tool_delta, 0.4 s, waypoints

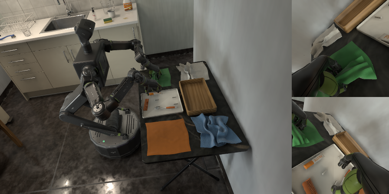R -85 919 1072, 0 100 -1, 94 0 34, 56, tips 15 11 125, 24 82 125, 6 82 125, -10 40 66, -21 39 59. L -71 1011 1355, -5 100 1, -100 -5 -1, 27, tips 16 -27 124, 21 -69 125, 4 -70 125, -12 -67 122, -28 -68 109. Base. Camera 1029, -10 66 74, 99 15 0

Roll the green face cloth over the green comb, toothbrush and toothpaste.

R500500500500500500499t500500500i500500500m500501500r500500500l500500500 L500503492470500500498t500499500i500501500m500502500r500503500l500502500 B500500500
